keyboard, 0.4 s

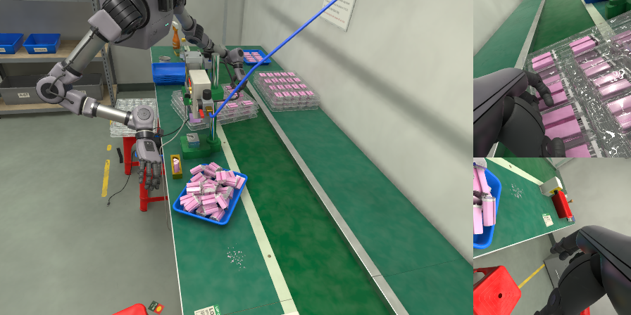R -263 740 793, -26 90 -36, 64 -12 -76, 96, tips 15 -12 123, 26 105 124, 5 106 125, -16 106 122, -40 102 103. L 58 831 1752, -23 97 -12, -58 -3 81, 29, tips 16 -16 108, 24 -76 110, 5 -43 74, -11 -40 66, -27 -38 59. Base. Camera 912, 5 61 79, 100 -8 0

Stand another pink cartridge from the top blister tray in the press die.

L> f6 w1
